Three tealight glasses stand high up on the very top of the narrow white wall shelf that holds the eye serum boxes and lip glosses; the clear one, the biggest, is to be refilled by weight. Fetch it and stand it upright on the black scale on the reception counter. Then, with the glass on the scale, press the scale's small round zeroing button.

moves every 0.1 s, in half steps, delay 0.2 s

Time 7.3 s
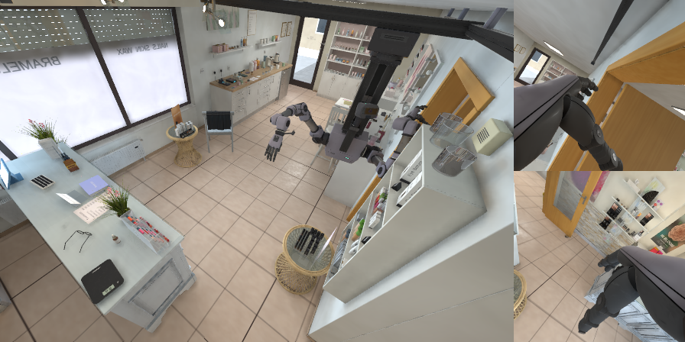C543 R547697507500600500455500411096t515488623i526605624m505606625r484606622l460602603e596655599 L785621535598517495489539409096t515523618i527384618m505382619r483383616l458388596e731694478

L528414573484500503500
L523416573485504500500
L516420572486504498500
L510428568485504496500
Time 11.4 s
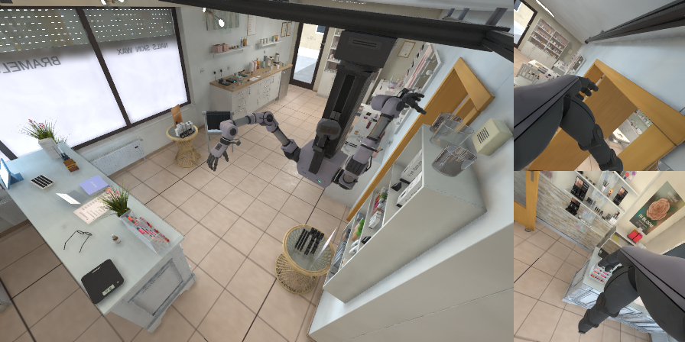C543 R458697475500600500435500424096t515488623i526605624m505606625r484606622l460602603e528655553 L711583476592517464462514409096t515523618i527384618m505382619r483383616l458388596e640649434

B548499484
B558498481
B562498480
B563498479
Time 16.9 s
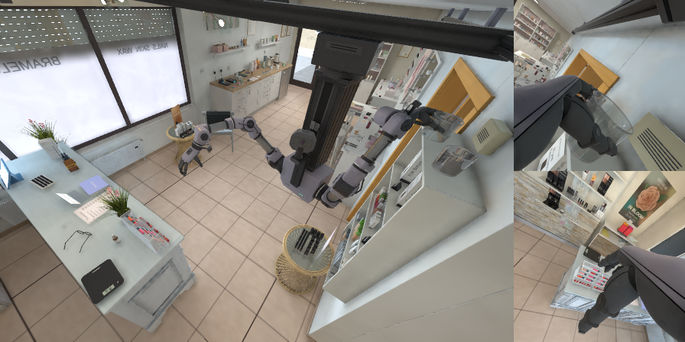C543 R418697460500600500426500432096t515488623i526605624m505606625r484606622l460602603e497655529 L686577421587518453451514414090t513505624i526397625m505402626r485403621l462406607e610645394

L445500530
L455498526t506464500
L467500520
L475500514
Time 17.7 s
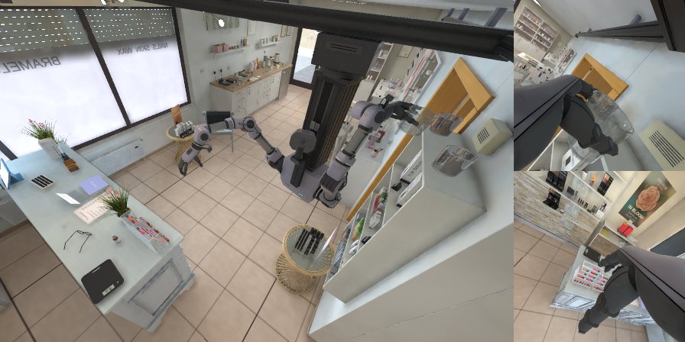C543 R418697460500600500426500432096t515488623i526605624m505606625r484606622l460602603e497655529 L669578430587518453451514414090t514505625i526397625m505403626r485403621l462406607e597646401

hold
B502498499
B506495498
B511491497
L500500500 B517487497
B522484495
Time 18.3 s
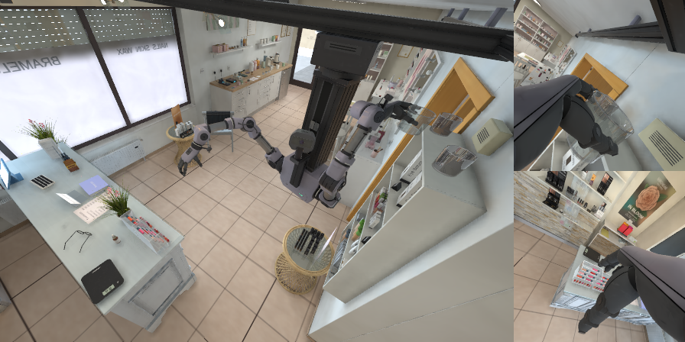C543 R416697461500600500426500433096t515488623i526605624m505606625r484606622l460602603e494655529 L667577430587518453451514414090t514505625i526397625m505403626r485403621l462406607e594646401

B526480494
B530477493
B534474492
B539470490
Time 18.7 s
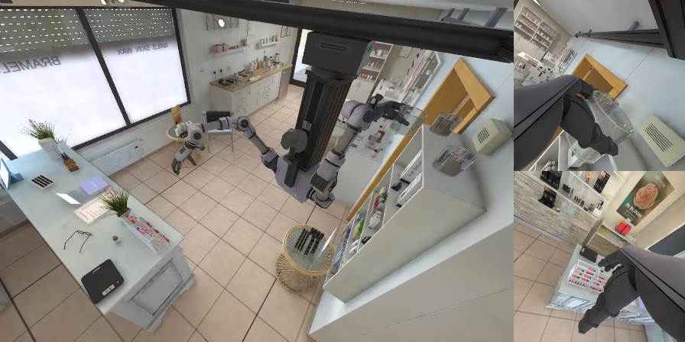C543 R406697462500600500425500434096t515488623i526605624m505606625r484606622l460602603e486655530 L656577428586517452450514415090t515505625i526397625m505403626r485403621l462406607e584646400

B542467490
B546465489
B549462488
B552460487
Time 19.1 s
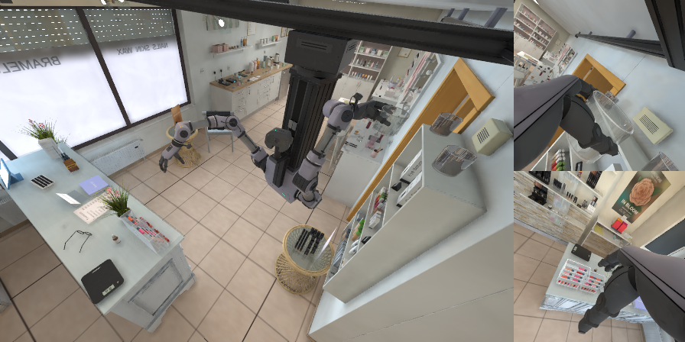C543 R386697466500600500424500436096t515488623i526605624m505606625r484606622l460602603e467655531 L635577425585518450447514416090t515505625i526397625m505403626r485403621l462406607e562646399

B554458487
B556456487
B557455486
B560454486
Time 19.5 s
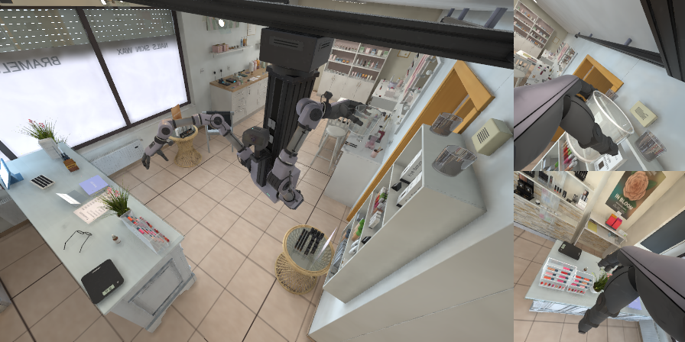C543 R359697471500600500421500438096t515488623i526605624m505606625r484606622l460602603e442655534 L606577422583518447444514418090t515505625i526397625m505403626r485403621l462406607e532646398

Lt505465500m499512500 B561453485
B561453485
B561452485
B559454486
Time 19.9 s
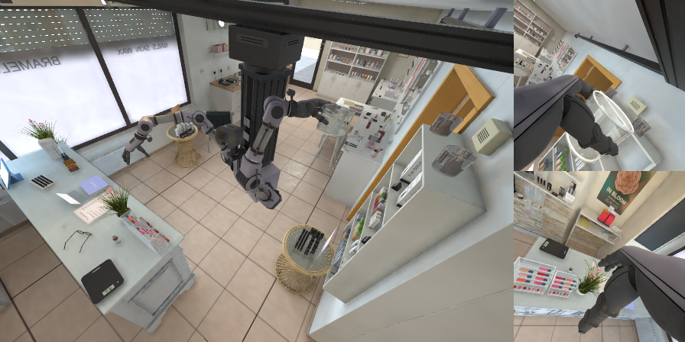C543 R327697479500600500419500442096t515488623i526605624m505606625r484606622l460602603e413655538 L573577419581518443441514420090t515505624i526397625m505403626r485403621l462406607e498646398

B560453486
B559454486
B558455486
B554458487
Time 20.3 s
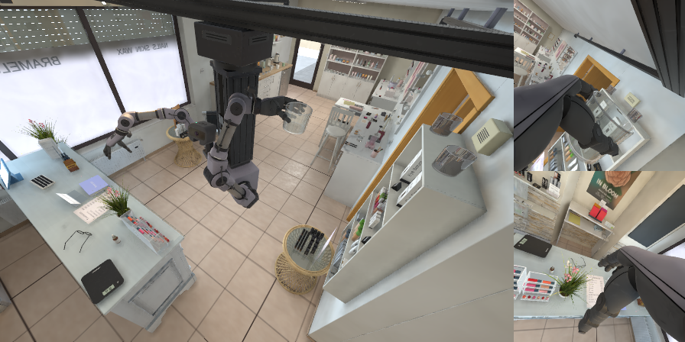C543 R296697488500600500416500445096t515488623i526605624m505606625r484606622l460602603e384655543 L538577418578518440438514423090t515505624i526397625m505403626r485403621l462406607e463646401

B553459487
B551460487
B547463488
B544466490
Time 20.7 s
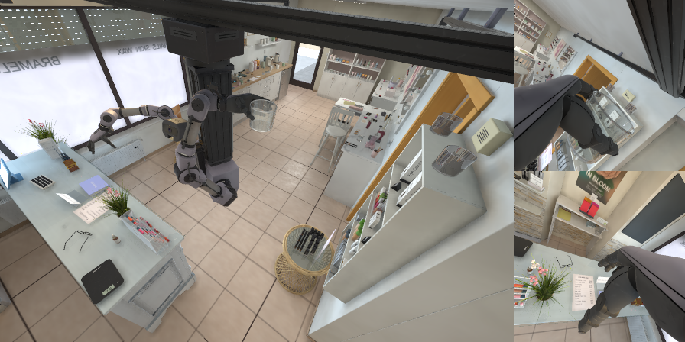C543 R263697499500600500414500449096t515488623i526605624m505606625r484606622l460602603e351655551 L502578419575518437434514426090t515505624i526397625m505403626r485403621l462406607e422646405

B542469491
B537472491
B534474491
Lt503465501i499519504m499511500 B529477493
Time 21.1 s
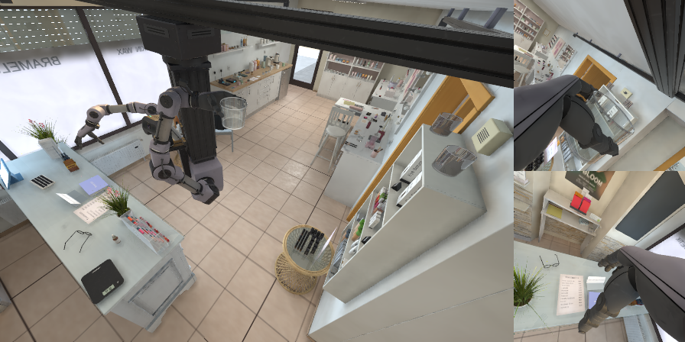C543 R243697507500600500413500451096t515488623i526605624m505606625r484606622l460602603e335655555 L480577420574518435433514427090t515505624i526397625m505403626r485403621l462406607e404646407

B525481494
B520485495
B515489496
B510492498
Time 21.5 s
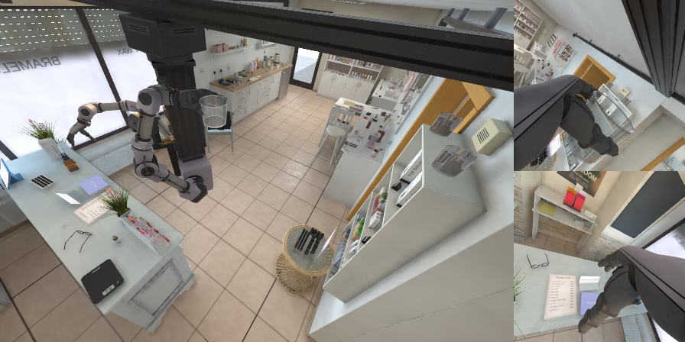C543 R226697514500600500412500453096t515488623i526605624m505606625r484606622l460602603e319655560 L461578421572518433431514429090t514505624i526397625m505403626r485403621l462406607e383646411

hold
hold
hold
hold
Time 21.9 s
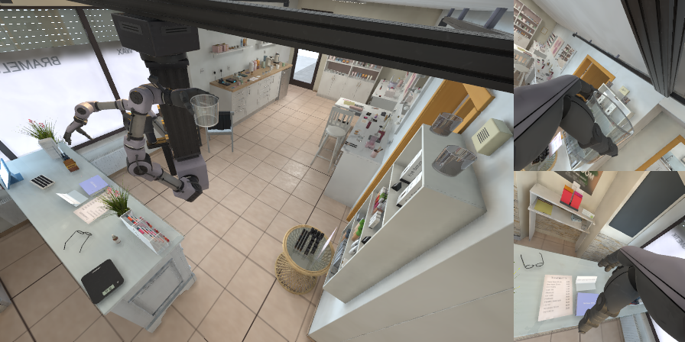C543 R222697515500600500411500454096t515488623i526605624m505606625r484606622l460602603e316655561 L457577421572518433430514430090t514506624i526397625m505403626r485403621l462406607e380646411

hold
L487506486500504500500
L473514471500506500500
L459520455500510500500
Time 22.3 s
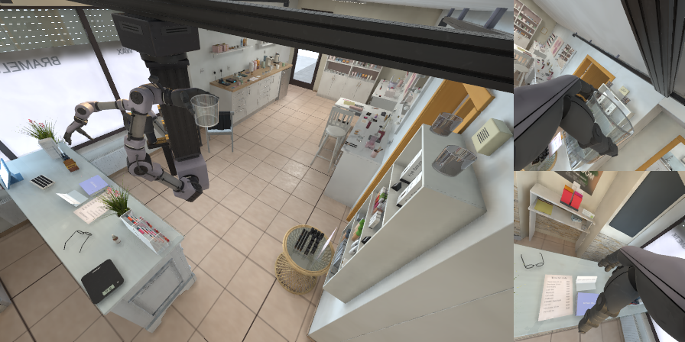C543 R223697515500600500411500454096t515488623i526605624m505606625r484606622l460602603e316655561 L457578421572518432430514430090t514505624i526397625m505403626r485403621l462406607e380646411

L452526445500512500500t506465501m499511500
L441534435500516500500
L432540430500520500500
L429544429500522500500
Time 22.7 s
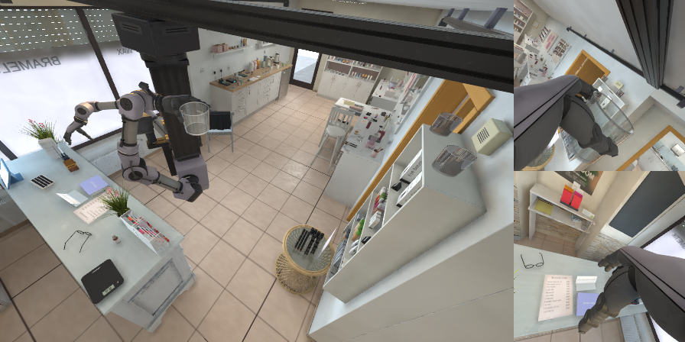C543 R222697515500600500411500454096t515488623i526605624m505606625r484606622l460602603e316655561 L446584409565517426424514436090t515506624i526397625m505403626r485403621l462406607e372653406

L429546427501522502500
L428546430501524502500
L429546434500524500500
L428548434500526500500
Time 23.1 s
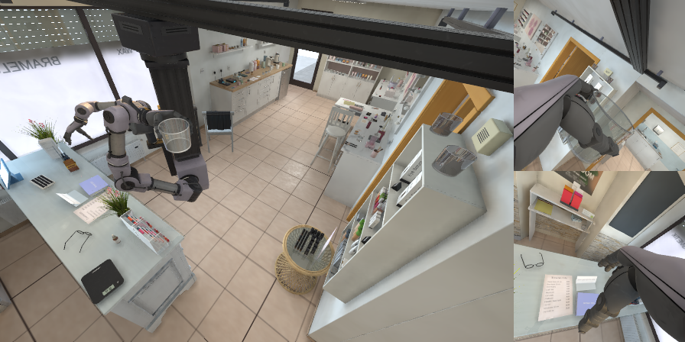C543 R222697515500600500411500454096t515488623i526605624m505606625r484606622l460602603e316655561 L431593393552517416415513449090t515506624i526397625m505404626r485403621l462406607e363664401

L427550433501526502500t503465501i499518504m499511500
L428548436501526502500
L426550435500528500500
L427550439500528500500
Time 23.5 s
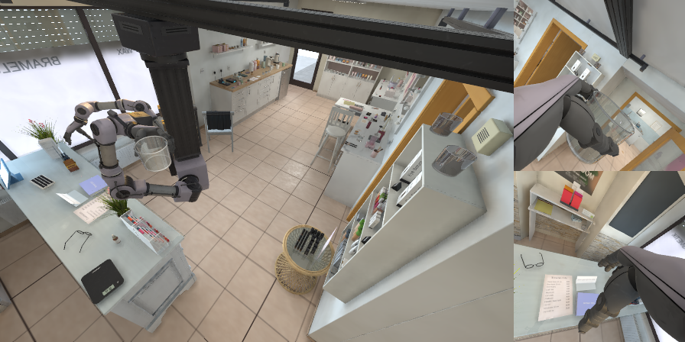C543 R222697515500600500411500454096t515488623i526605624m505606625r484606622l460602603e316655561 L417602380538517409408513464090t515506624i526397625m505403626r485403621l462406607e357673398

L427552439502528499500
L426552440502530499500
L426552442500530500500
L425552442500528500500
